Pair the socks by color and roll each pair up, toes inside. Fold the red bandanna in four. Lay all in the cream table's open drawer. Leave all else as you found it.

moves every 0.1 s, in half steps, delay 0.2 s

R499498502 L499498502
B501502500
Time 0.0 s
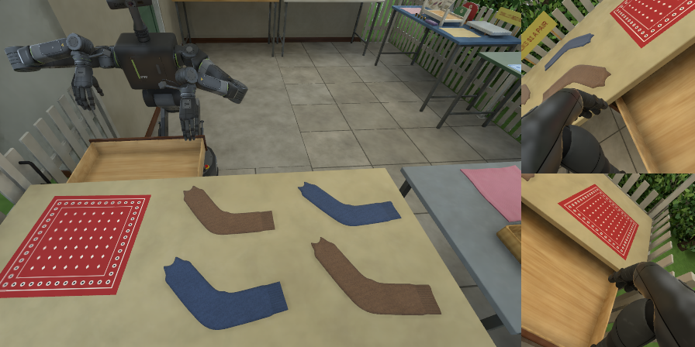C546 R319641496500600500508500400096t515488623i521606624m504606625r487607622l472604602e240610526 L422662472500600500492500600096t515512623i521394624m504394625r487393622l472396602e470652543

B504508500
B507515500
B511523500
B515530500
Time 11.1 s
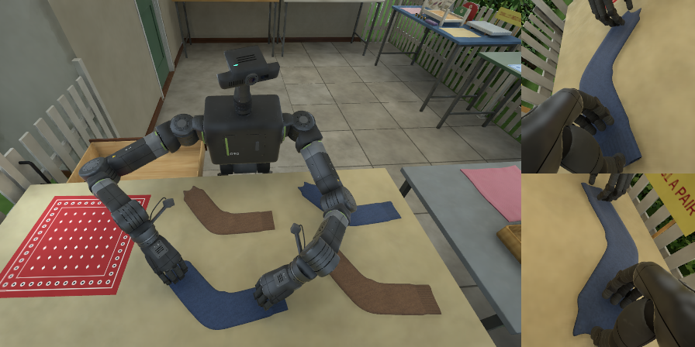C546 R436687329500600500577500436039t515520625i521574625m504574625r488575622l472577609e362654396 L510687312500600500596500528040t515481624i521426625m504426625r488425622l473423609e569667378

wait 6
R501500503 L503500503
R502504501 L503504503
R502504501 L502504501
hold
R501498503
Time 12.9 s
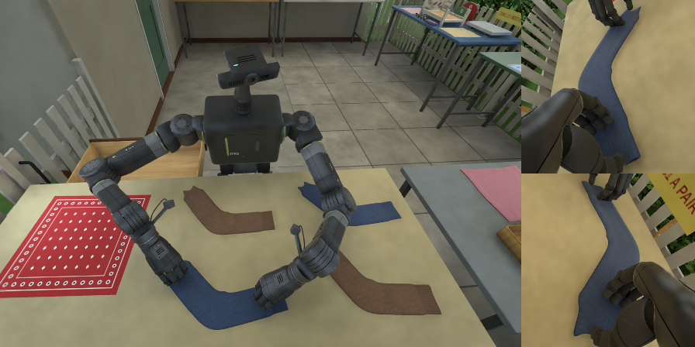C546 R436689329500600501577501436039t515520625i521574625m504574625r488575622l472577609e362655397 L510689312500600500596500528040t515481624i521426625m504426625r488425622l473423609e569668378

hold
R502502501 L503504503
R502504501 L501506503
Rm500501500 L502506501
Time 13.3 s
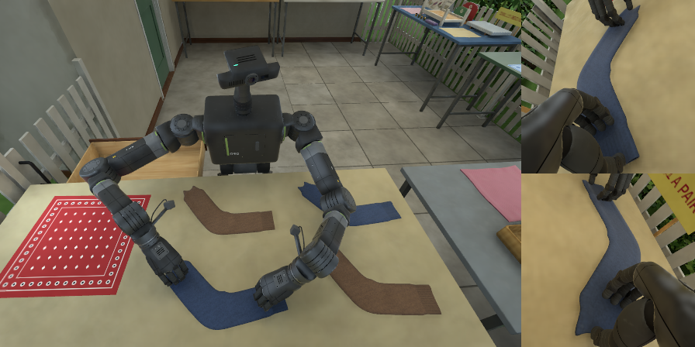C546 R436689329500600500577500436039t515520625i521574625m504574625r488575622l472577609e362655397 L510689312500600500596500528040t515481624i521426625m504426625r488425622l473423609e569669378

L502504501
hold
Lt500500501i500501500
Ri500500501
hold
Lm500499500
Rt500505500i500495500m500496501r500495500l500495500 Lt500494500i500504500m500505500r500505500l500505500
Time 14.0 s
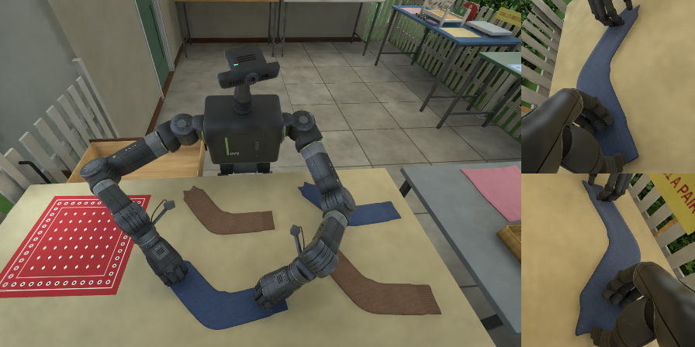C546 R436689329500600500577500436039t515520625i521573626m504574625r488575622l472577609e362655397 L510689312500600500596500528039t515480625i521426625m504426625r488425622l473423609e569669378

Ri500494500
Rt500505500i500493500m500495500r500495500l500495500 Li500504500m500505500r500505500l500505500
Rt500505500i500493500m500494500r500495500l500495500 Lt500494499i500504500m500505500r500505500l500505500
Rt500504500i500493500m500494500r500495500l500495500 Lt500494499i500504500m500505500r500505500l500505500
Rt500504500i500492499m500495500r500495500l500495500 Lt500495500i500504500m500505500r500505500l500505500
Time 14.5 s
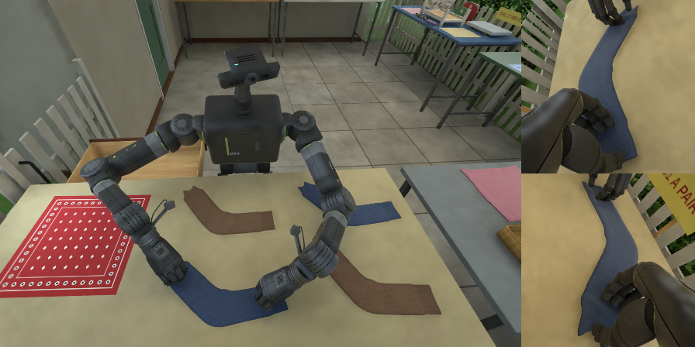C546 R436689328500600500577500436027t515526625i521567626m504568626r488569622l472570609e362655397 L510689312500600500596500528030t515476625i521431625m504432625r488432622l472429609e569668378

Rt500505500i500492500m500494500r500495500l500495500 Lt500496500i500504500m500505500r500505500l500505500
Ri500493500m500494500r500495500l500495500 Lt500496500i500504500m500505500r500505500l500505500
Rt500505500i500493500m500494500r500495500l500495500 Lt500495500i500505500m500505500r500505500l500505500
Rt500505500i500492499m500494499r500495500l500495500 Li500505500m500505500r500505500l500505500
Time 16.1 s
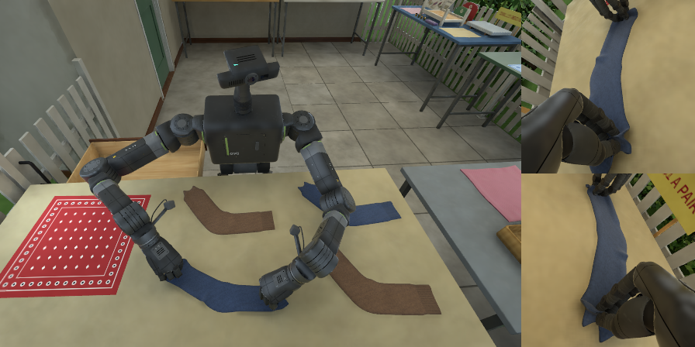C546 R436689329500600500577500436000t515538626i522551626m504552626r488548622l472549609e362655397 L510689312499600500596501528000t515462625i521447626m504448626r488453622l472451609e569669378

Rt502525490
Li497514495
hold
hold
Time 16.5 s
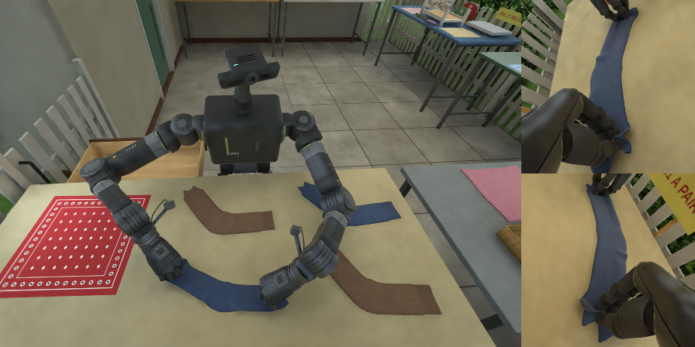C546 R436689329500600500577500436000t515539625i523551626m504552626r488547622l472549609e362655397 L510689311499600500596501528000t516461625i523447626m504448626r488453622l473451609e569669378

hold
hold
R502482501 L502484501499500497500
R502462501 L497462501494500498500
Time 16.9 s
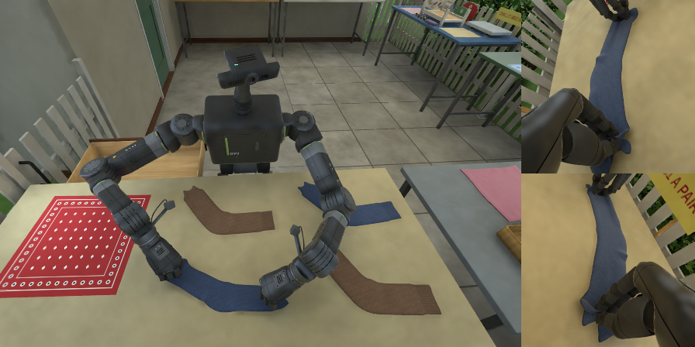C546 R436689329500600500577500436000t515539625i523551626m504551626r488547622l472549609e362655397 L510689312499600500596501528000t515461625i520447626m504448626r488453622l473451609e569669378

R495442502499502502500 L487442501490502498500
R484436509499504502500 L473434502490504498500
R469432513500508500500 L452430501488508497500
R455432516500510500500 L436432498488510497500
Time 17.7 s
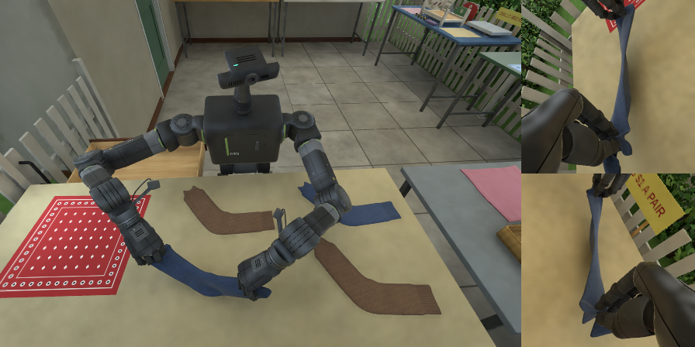C546 R423668332500600500570500428000t515539625i523552626m504551625r488547622l472549609e357647403 L492668310502599485598501518000t515461625i520447626m504449626r488453622l473451609e558657371

R431484527500516500500 L406486497481516499500
R434486525502516501500 L413486498481516499500
R459490516 L444490499487510499500
R487496506
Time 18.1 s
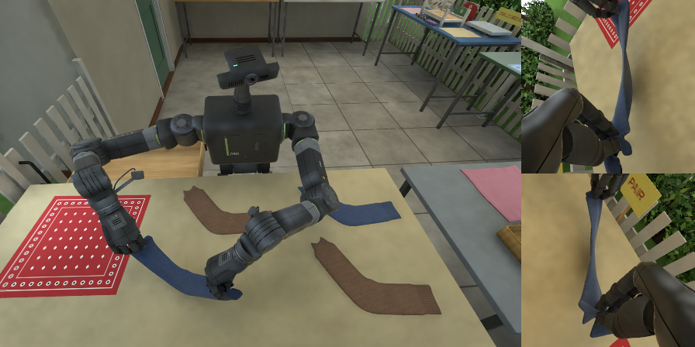C546 R409664337500600500561500421000t515539625i523552626m504551625r488547622l472549609e351642415 L472664308501596472600500506000t515461625i520447626m504449626r488453622l473451609e545652368

R502498501 L503498499
hold
hold
hold
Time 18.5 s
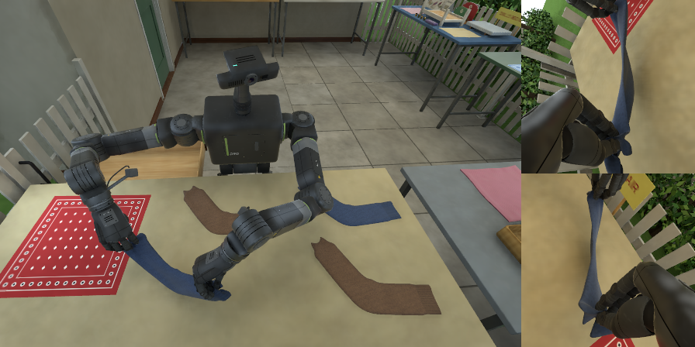C546 R407664338500600501560501420000t515539625i523552626m504551625r488547622l472549609e351642417 L470664307501595470600500505000t515461625i520447626m504449626r488453622l473451609e544651368

hold
hold
B499502500
B498507501
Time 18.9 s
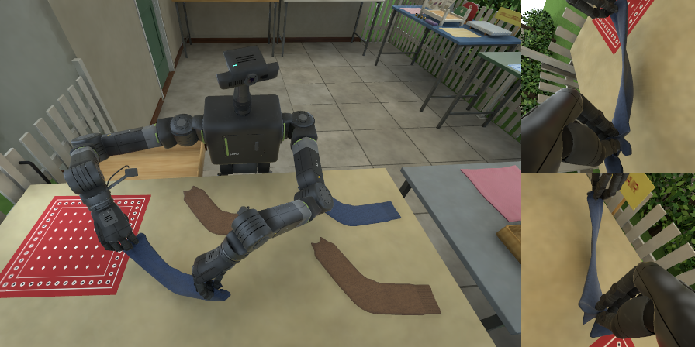C546 R407664338500600501560501420000t515539625i523552626m504551625r488547622l472549609e351642417 L470664307501595470600500504000t515461625i520447626m504449626r488453622l473451609e543651368

B495514502
B492522503
B490529503
B488535504
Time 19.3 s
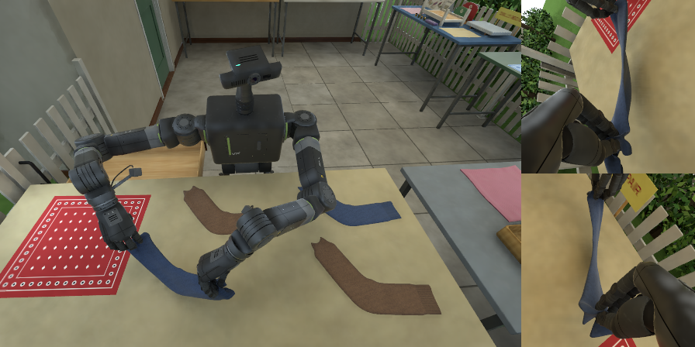C546 R412664340500600501560501420000t515539625i523552626m504551625r488547622l472549609e357642418 L476664310501595470600500505000t515461625i520447626m504449626r488453622l473451609e550651371

B485540504
B483545505
B482550506
B480556507
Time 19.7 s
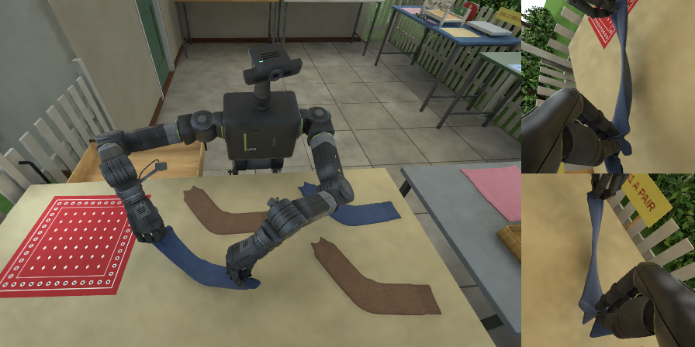C546 R431664347500600501561501421000t515539625i523552626m504551625r488547622l472549609e374642424 L495664317502595470600500506000t515461625i520447626m504449626r488453622l473451609e567651379

B479560507
B478563507
B477565507
B476567507
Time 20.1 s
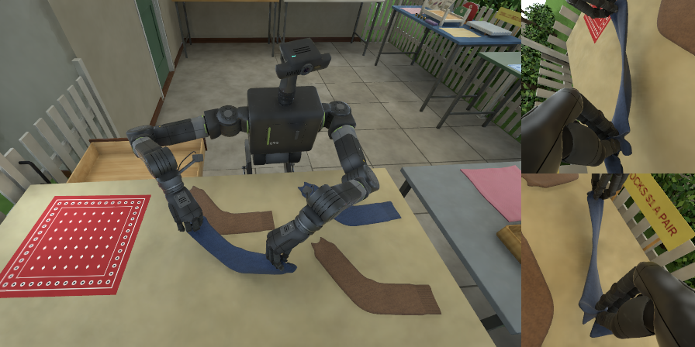C546 R458664356499600501563501422000t515539625i523552626m504551625r488547622l472549609e399642433 L523664328502595470600500508000t515461625i520447626m504449626r488453622l473451609e594651392

B476567507
B475567508
B476566508
B476566508
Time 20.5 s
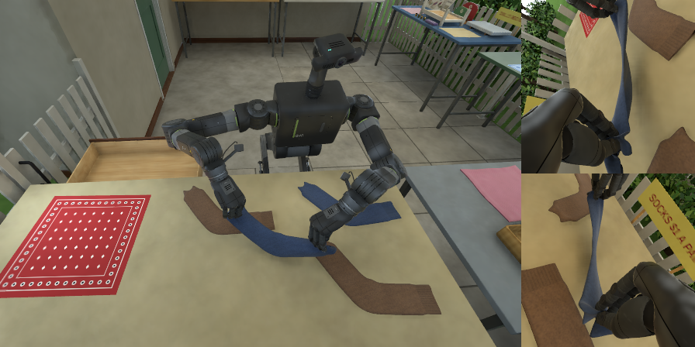C546 R489664369499600501565501424000t515539625i523552626m504551625r488547622l472549609e428642444 L554664342503595470599500511000t515461625i520447626m504449626r488453622l473451609e623651407

B478562507
B478561507
B480556506
B481552506
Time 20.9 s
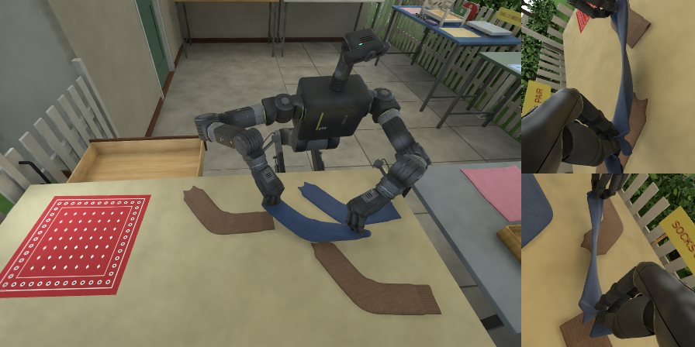C546 R518664381499600501566501425000t515539625i523552626m504551625r488547622l472549609e456642455 L584664356503595470599500513000t515461625i520447626m504449626r488453622l473451609e652651422

B483547505
B485542505
B487537504
B489530503
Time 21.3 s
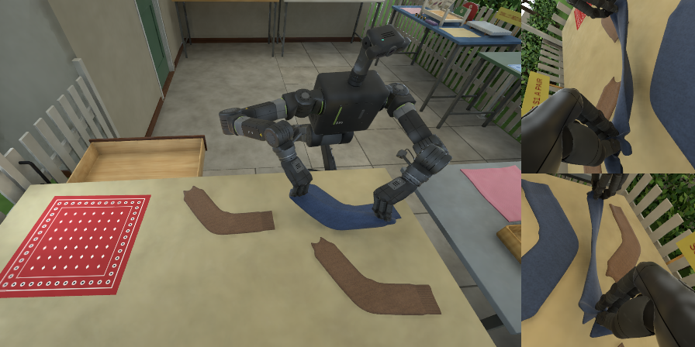C546 R539664391499600501568501426000t515539625i523552626m504551625r488547622l472549609e476642464 L606664367504595470599500514000t515461625i520447626m504449626r488453622l473451609e672651434

B492523502
B494516502
B497509501
hold
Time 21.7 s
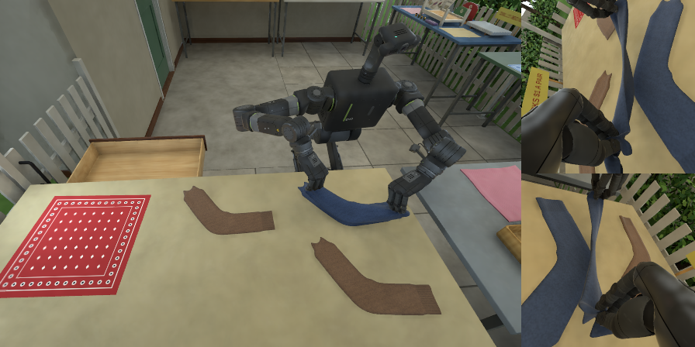C546 R551664396499600501568501427000t515539625i523552626m504551625r488547622l472549609e487642468 L617664373504595470599501515000t515461625i520447626m504449626r488453622l473451609e683651440

L499498502
hold
hold
hold
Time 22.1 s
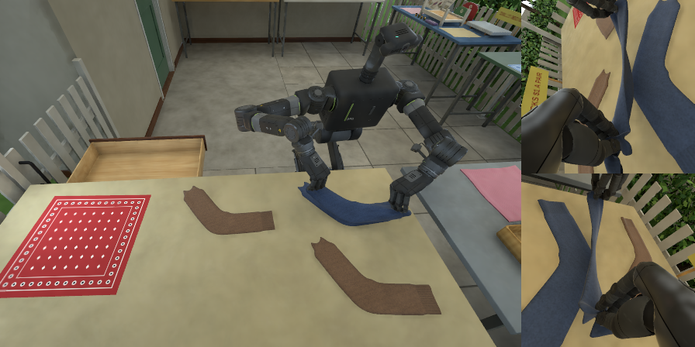C546 R551664396500600501568501427000t515539625i523552626m504551625r488547622l472549609e487642469 L617664373504595470599500515000t515461625i520447626m504449626r488453622l473451609e684651441

hold
hold
hold
hold
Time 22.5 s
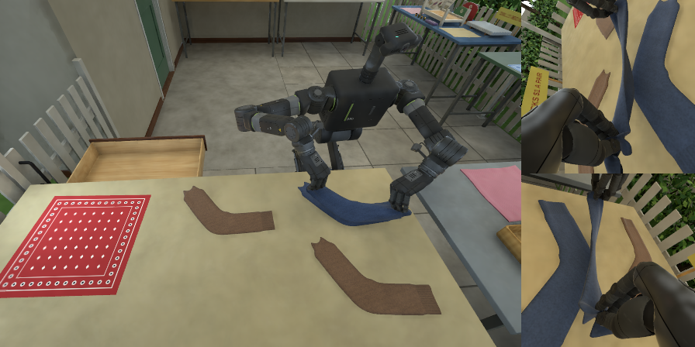C546 R551664396499600501568501427000t515539625i523552626m504551625r488547622l472549609e487642469 L617664373504595470599500515000t515461625i520447626m504449626r488453622l473451609e684651441

hold
hold
hold
hold
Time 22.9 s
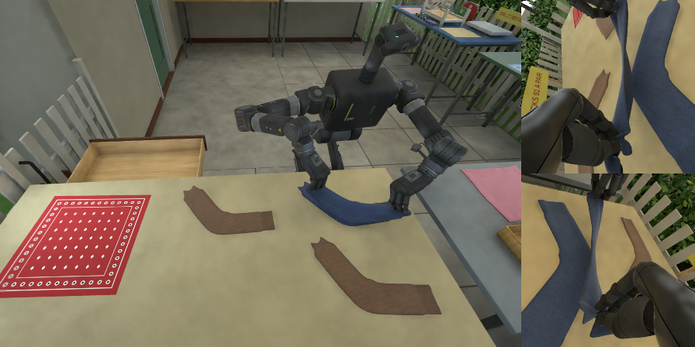C546 R551664396500600501568501427000t515539625i523552626m504551625r488547622l472549609e487642469 L617664373504595470599500515000t515461625i520447626m504449626r488453622l473451609e684651441

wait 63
R508526497498498499500 L510528502510498502500
R515556495498496499500 L518556503520496504500
R514564508 L519564512525496503500
R512550524 L514550525523498503500
R512538541 L512540535520500504500
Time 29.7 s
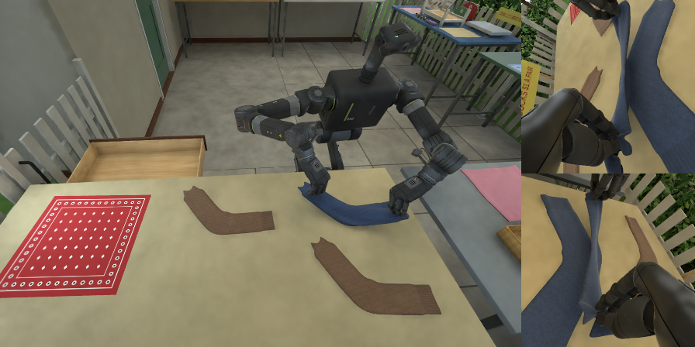C546 R553675396500600500570500428000t515539625i523552626m504551625r488547622l472549609e487643470 L620675375503599483598500517000t515461625i520447626m504449626r488453622l473451609e684655442

R511532548 L514536540518500503500
R511528548 L515536543516500502500
R512524546502500501500 L515536543514500501500
R513510533508500507500 L511526532510500502500
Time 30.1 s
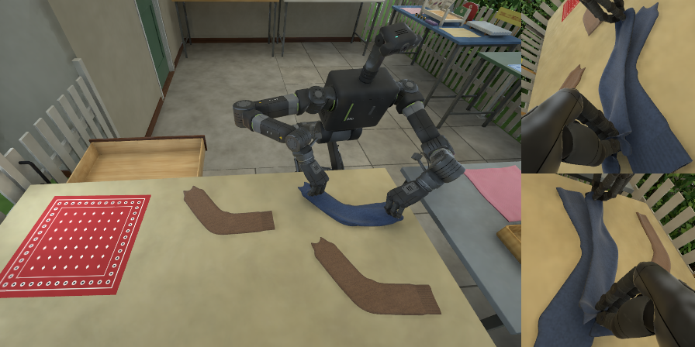C546 R555681405500600500570500428000t515539625i523552626m504551625r488547622l472549609e484640477 L622682382501600495598500517000t515461625i520447626m504449626r488453622l473451609e687662444

R513494516516500515500 L507514520506500502500
R513482501522500520500 L504506510504500501500
R514476491526500526500
R519478484528500528500
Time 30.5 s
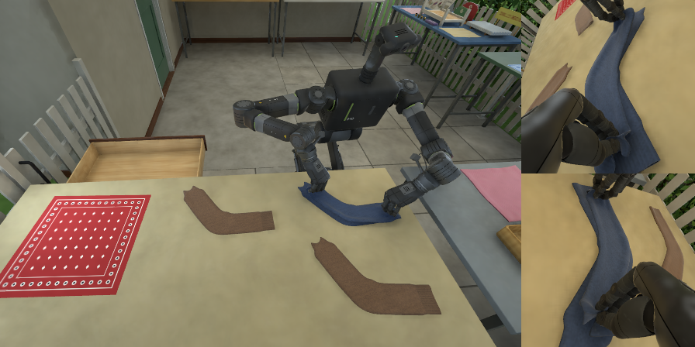C546 R557681409489599512569516429000t515539625i523552626m504551625r488547622l472549609e486643471 L624686387500600500598500517000t515461625i520447626m504449626r488453622l473451609e690666446

R523482481529500529500
R524486477529500529500
R526490478529500529500e572498410
R529496477529498529500e570480420
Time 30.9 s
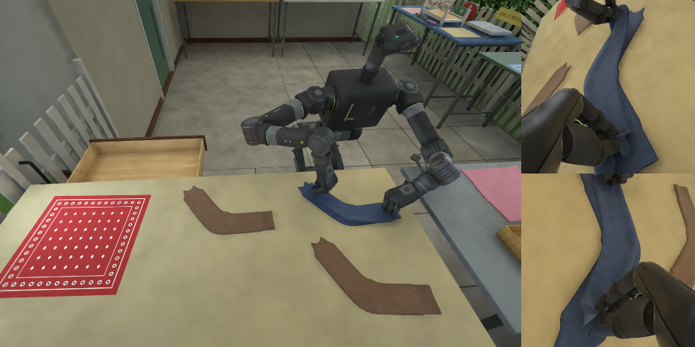C546 R560678405472591530563541434000t515539625i523552626m504551625r488547622l472549609e499649450 L624686387500600500598500517000t515461625i520447626m504449626r488453622l473451609e690666446

R527500476528498528500e566470431
R527510476528500528500e567468440
R527516476528500528500e569466446
R527520476528500528500e574466450
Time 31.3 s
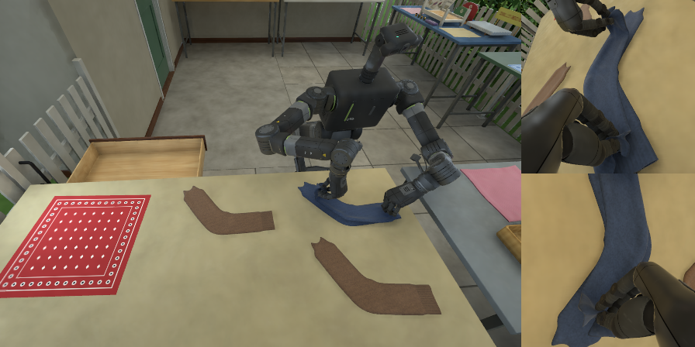C546 R565679400453573549551568448000t515539625i523552626m504551625r488547622l472549609e514644435 L624686387500600500598500517000t515461625i520447626m504449626r488453622l473451609e690666446

R526522478525500525500e574470454
R516510487516500515500e549480474
R505502498
hold
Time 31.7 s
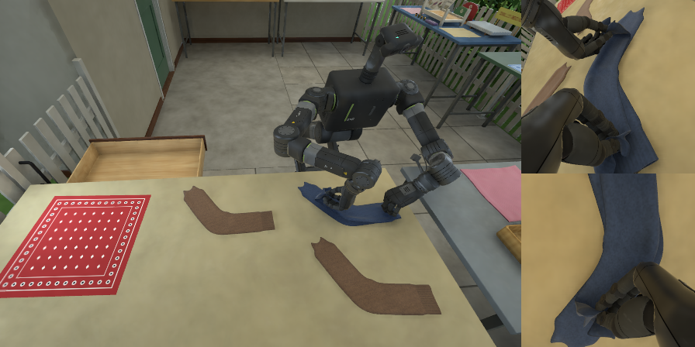C546 R569682396443557559540582459000t515540625i523551626m504550625r488547622l472549609e527638427 L624686387500600500598500517000t515461625i520447626m504449626r488453622l473451609e690666446

hold
hold
hold
hold
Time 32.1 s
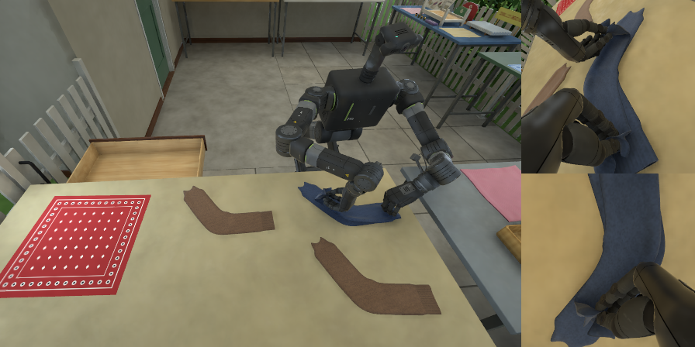C546 R569682397444557559540582459000t515540625i523551626m504550625r488547622l472549609e527638427 L624686387500600500598500517000t515461625i520447626m504449626r488453622l473451609e690666446

R504496501499500502500
hold
hold
hold
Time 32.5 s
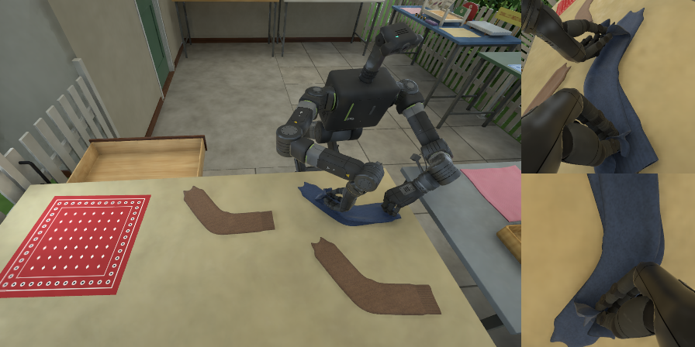C546 R569682396443557559540582459000t515540625i523551626m504550625r488547622l472549609e528638427 L624686387500600500598500517000t515461625i520447626m504449626r488453622l473451609e690666446

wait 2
Rt502520492i497489495m500497498r500503500l499502500 Lt502480492i500511495m500505497r500497500l499498500
Rt501504497i498502499m500508500r499511501l498510501 Lt501495497i501496500m500494499r499489501l498490501
Rt500486499i499516500m500516500r499521501l499522501 Lt500513500i501485500m500481501r499478501l499477501
Rt501479500i499517499m500518500r500522501l501522500 Lt500520500i500482500m500478501r500479500l501477500
Rt501478501i499519499m500515500r501513499 Lt500521501i500482499m500484500
